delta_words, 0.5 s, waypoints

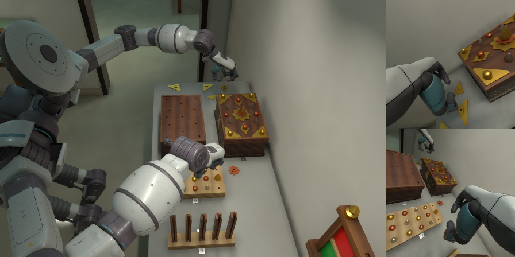R 73 889 598, 0 100 0, 73 0 68, 15, tips 24 33 133, 26 81 135, 8 54 92. L 181 985 1219, -1 100 0, -100 -1 -5, 14, tips 24 -33 134, 26 -81 135, 8 -54 93. Base. Camera 1130, 2 74 67, 100 -2 0

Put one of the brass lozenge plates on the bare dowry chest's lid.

R right 0 close 1t501501500i500501500m500500501 L right 26 down 112 away 120 cw 1t500499500i500500500m500500501 B500500500
